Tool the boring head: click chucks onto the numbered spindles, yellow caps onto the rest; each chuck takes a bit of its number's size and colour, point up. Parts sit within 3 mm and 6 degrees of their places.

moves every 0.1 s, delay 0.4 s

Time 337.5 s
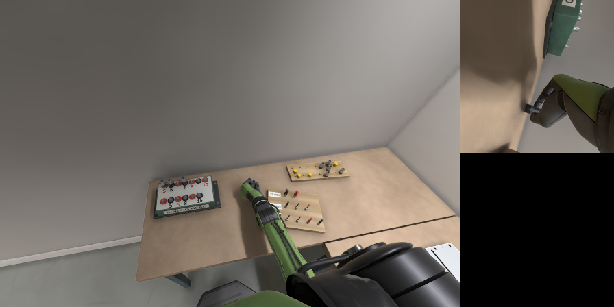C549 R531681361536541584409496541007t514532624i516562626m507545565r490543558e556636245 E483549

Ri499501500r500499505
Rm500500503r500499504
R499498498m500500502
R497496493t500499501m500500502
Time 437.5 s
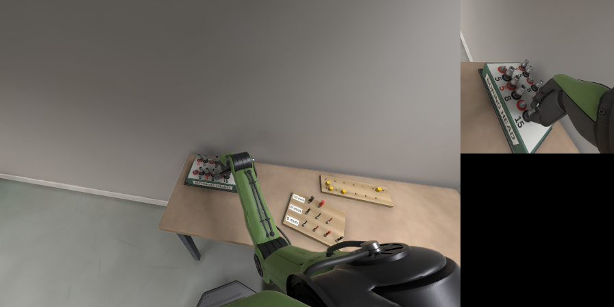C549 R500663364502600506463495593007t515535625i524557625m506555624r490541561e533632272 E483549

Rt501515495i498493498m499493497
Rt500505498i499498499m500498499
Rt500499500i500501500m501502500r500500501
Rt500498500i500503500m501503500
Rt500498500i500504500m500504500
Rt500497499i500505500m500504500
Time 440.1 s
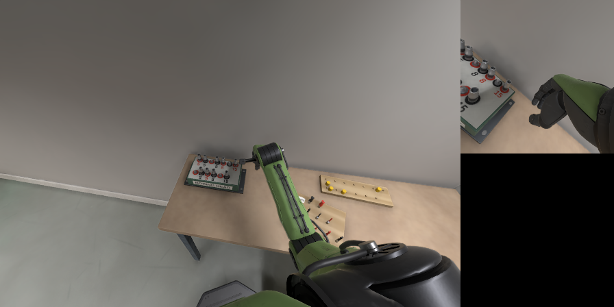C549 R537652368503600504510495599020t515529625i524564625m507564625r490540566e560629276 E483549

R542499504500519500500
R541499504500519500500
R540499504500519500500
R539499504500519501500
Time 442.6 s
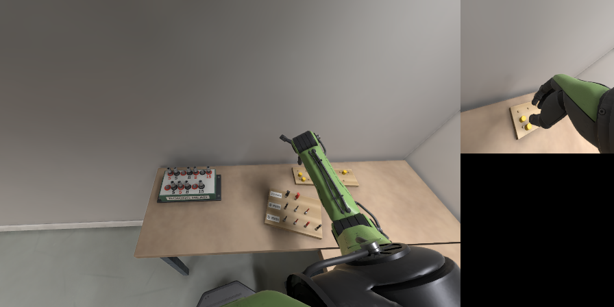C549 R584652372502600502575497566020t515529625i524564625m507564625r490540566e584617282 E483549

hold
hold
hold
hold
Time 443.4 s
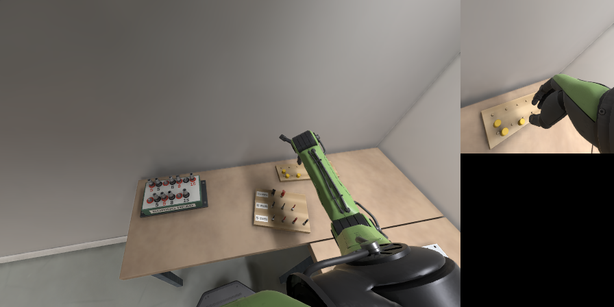C549 R583652372502600502575497566020t515529625i524564625m507564625r490540566e582617283 E483549

R506545499500491500500
R502540499500490500500
R500529499501492500500
R499518500501495500500
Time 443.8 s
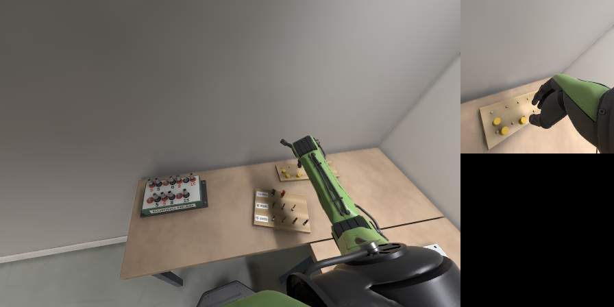C549 R586662372502600502573497569020t515529625i524564625m507564625r490540566e582619280 E483549

R500509500
R500503500500499500500
R500500500
Rm500501501
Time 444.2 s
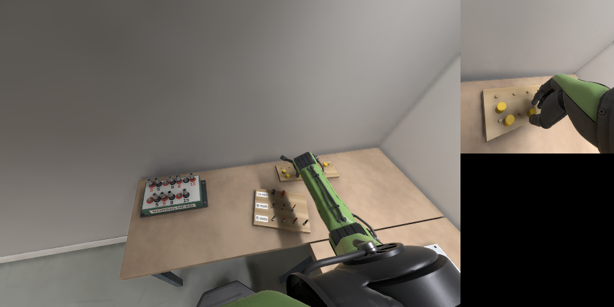C549 R587678372502600502564497577020t515529625i524564625m507564625r490540566e580621278 E483549

Rt500505500i500496500m500497501
Rt500506500i500495500m500496501
Ri500495500m500496500
Rt500505500i500495500m500495500
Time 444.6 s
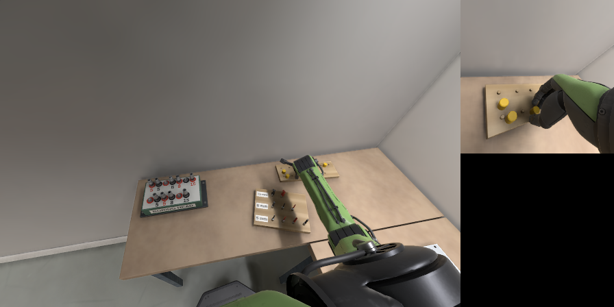C549 R587679372502600502562497578020t515529625i524564625m507564625r490540566e580621278 E483549

Rt500500499i500495500m500499500
Rt500503499i499499499m500499499
Rt501513496i498496498m499495497r500500499
Rt502524491i498492496m499490495r500500497
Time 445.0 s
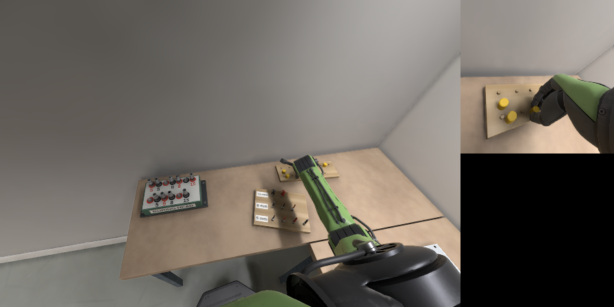C549 R587679372502600502562497578011t515533625i524559626m507560626r490540566e580621278 E483549

R500499500t502522492
R500494500500501500500i498490497r500500497
R500487500500503500500t502518494r500500497
R499477500500506500500t502518493
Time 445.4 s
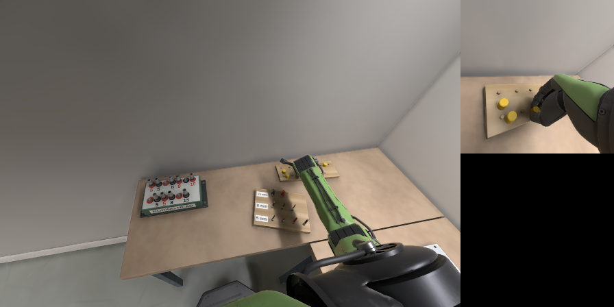C549 R587679372502600502562497578008t515536624i524558625m506560625r490540564e580621278 E483549

R499467500500509500500i498490496r500500497
R496460502500509500500
R492458503500507500500t502520492i498489495m500489495r500501497
R483465506500499500500t502523491i498488495m499488495r500501497
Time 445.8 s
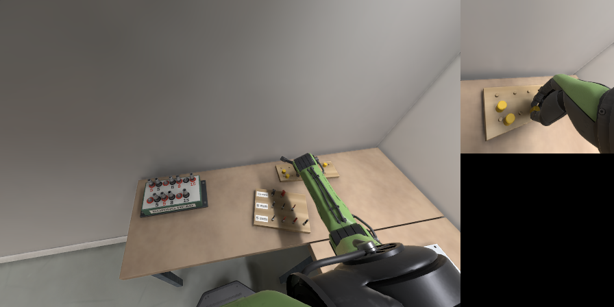C549 R587672372502600502567497574008t515536624i523558626m506560625r490540561e581620278 E483549

R475475509500492500500t502521492i498489496m499489495
R476488508499491500500t502519493i499490497m499490496r500501498
R482496507499492500500
R490500504500495500500r500501499
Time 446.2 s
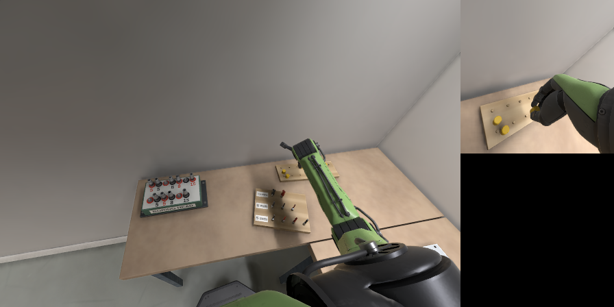C549 R582656374502600502570497571007t515536624i523558625m506559625r490541557e581618282 E483549

hold
hold
hold
B496500504
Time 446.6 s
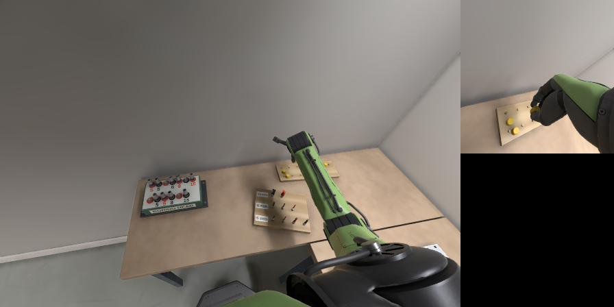C549 R575654376502600502563497577007t515536624i525558625m505559625r490542556e578619284 E483549

B485500516
B470499533
R500497497 B456498550
R499496496 B447497560
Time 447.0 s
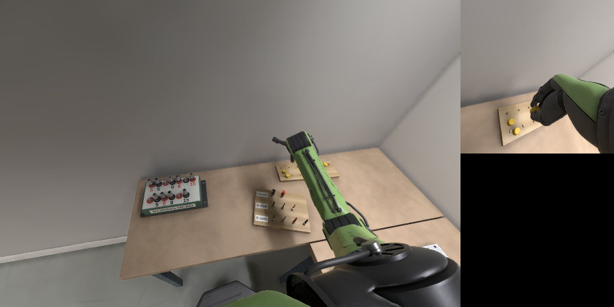C549 R575654376502600502563497577007t515536624i525558625m505559625r490542556e578619284 E483549

B443497562
B445497560
B452497553
B463498541
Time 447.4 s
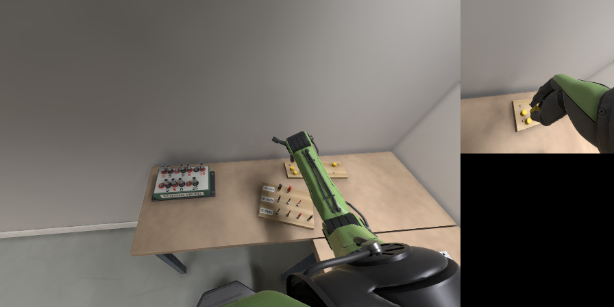C549 R575654376502600502563497577007t515536624i525557625m505559625r490542556e578619286 E483549

B477499523
R500501502 B493500509
B504500510
R500503503i497490496r500501500 B510500523
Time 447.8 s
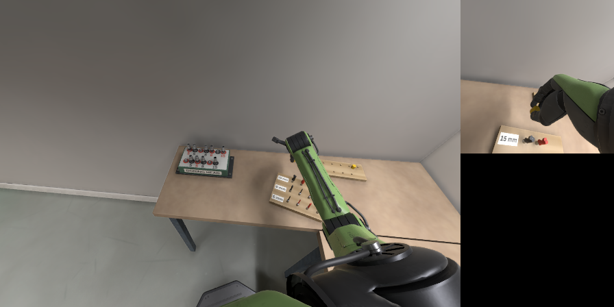C549 R575653376502600503563497577007t515536624i525557625m505559625r490542556e577619286 E483549

R498502502 B513500539
B516500553
R498498500 B519501563
R498499501 B522501571
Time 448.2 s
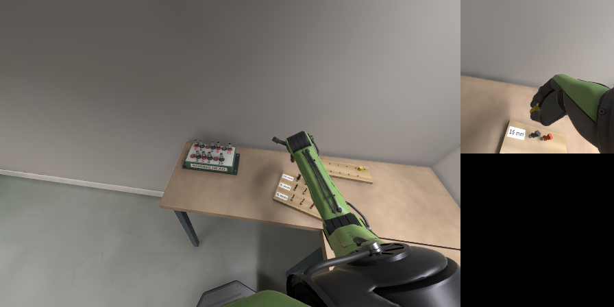C549 R575654376502600502563497577007t515536624i524558625m505559625r490543556e577619284 E483549

B523501574
B523501575
B522501573
B521501568
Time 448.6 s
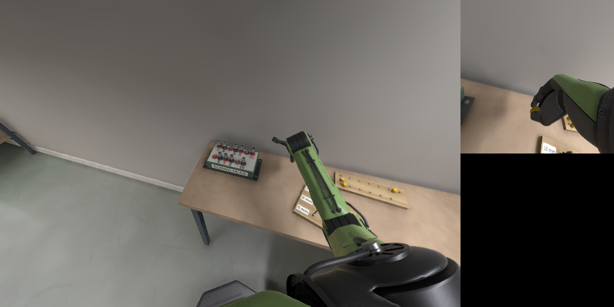C549 R575654376501600502563497577007t515536624i524558625m505559625r490543556e579619281 E483549

B519501559
B515501548
R501500500 B511500535
B506500520
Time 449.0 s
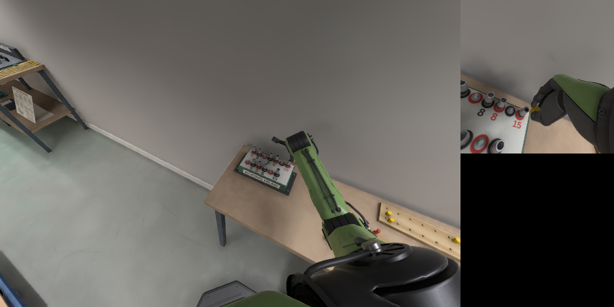C549 R575654376502600502563497577007t515536624i524558625m505559625r490543556e579619282 E483549

R501499498
R501500498
R501500498
R500500500
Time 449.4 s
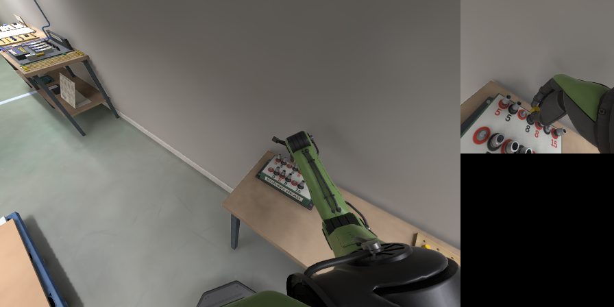C549 R575654376502600502563497577007t515536624i524558625m505559625r490543556e578619284 E483549

hold
hold
hold
R502504503
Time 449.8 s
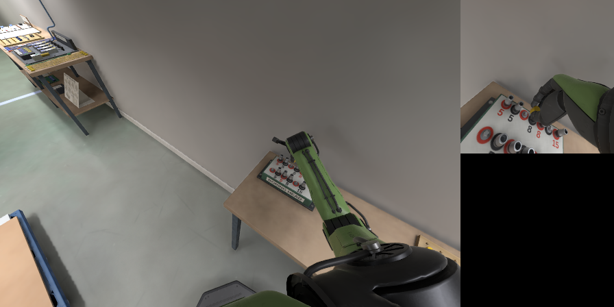C549 R575654376502600502563497577007t515536624i524558625m505559625r490543556e577619284 E483549

R504509506500499500500
R503517506500497500500
R502523504500496500500
R501521501500496500500
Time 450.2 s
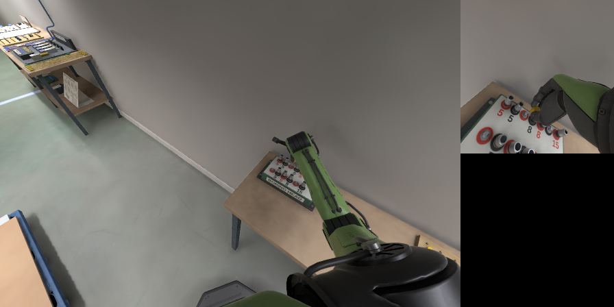C549 R576654377502600502563497577007t515536624i524558625m505559625r490543556e577619285 E483549

R500515499500497500500
R500511499500498500500
R500509500500498500500
R500506500t502518494i498489496
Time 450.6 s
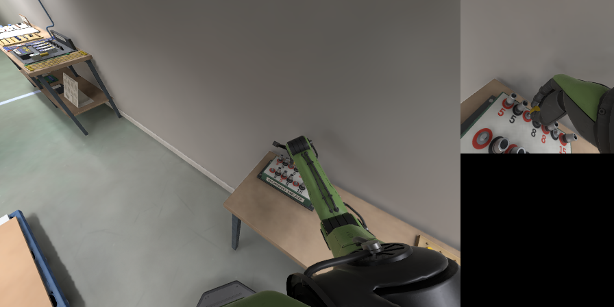C549 R577663378502600502559497581007t515536624i524558625m505559625r490543556e576620284 E483549

hold
hold
R500507498500499500500
R500513497500498500500
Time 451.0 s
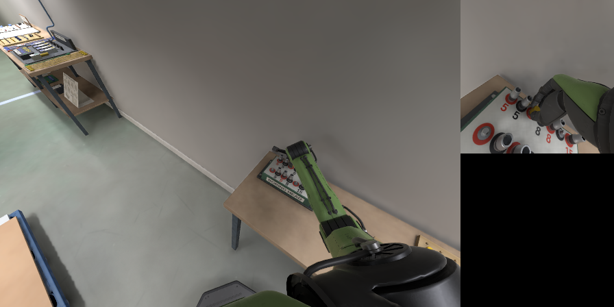C549 R577667378502600502557497582007t515536624i524557625m505559625r490543556e576621283 E483549

R500518496500497500500t502520492i498489495
R500522495499497500500t503522491i497487494m500489495
R500522495t503526489i497488496m500488495
Rt503526488i497487495m500487494
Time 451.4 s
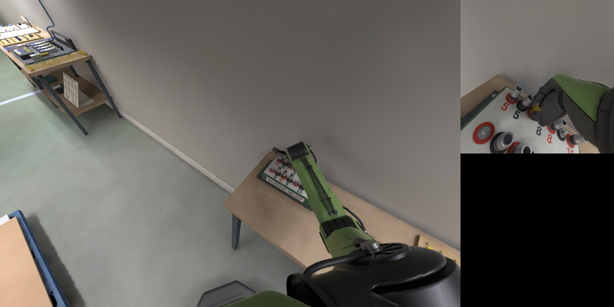C549 R577668379502600504555496583007t515536624i524557625m505559625r490543556e576621284 E483549

hold
R501520496
Rt504527488i497485494m501485494
R502524498497500501500t504528487
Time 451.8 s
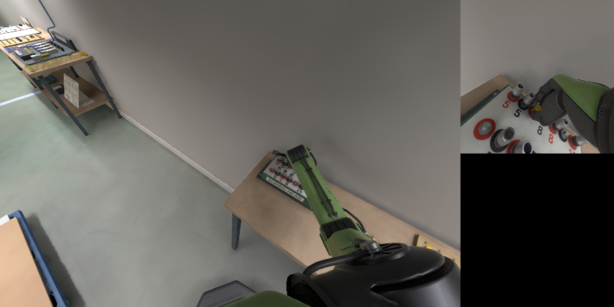C549 R577668380502600506553494584006t515538623i524559625m505560624r490543556e576621283 E483549

R502527500497499501500i497484494
R501527500t503529486
hold
hold
R501518503496501501500
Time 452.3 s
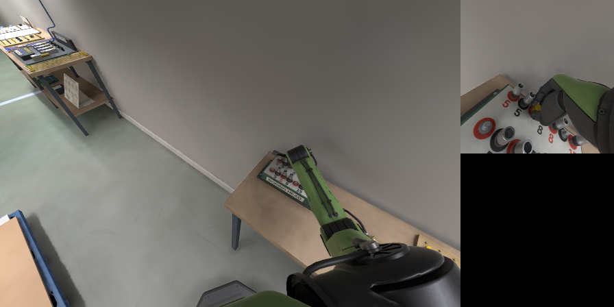C549 R577669380502600506553494585006t516538623i524559625m506560624r490543556e576621284 E483549

R502509506496503501500
R502501509497504501500
R501494510498503501500
R501494510
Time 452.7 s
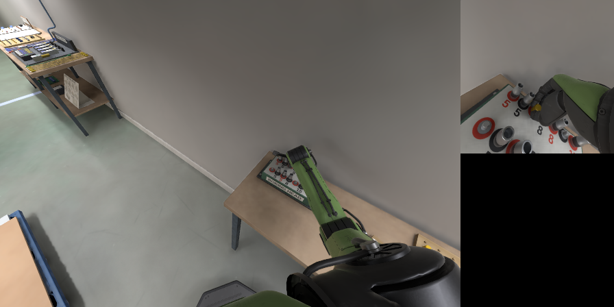C549 R577669381502600506553494585006t516537623i524558625m506559623r490543556e576621285 E483549

R501495508
R500495507t505535484i498491496
hold
Rt504527490i498493497m499492496
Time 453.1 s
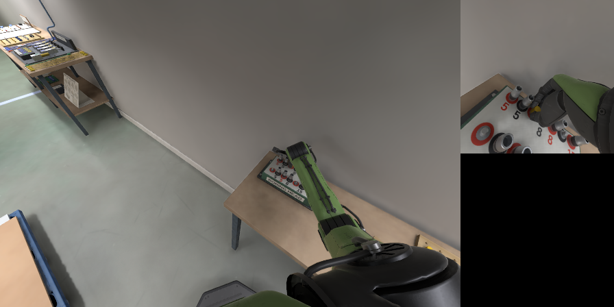C549 R577667380502600501557498582007t515533624i523554624m507557624r490543556e575620286 E483549

Rt501510498i499498499m500497499
R500495507502500500500t500499500i500501500m500501500
Rt500498500i501502500m500503500
R500497505t501499499i501504500m500504500
Rt502500499i500505500m500505500
Ri500507501m500505501r500498504
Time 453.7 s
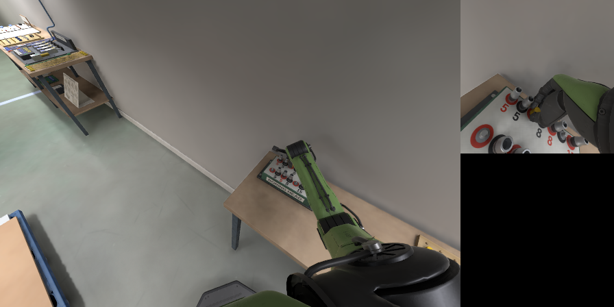C549 R577667380502600501557498582009t514531625i523554624m506556624r490543556e575620286 E483549

Rt503504499i500506501r500499505
R500498501t503505499r500499505
R500493501500501500500t503506498i500502500m500501500r500499506
R500485500500503500500t502507498i500501500m500501500
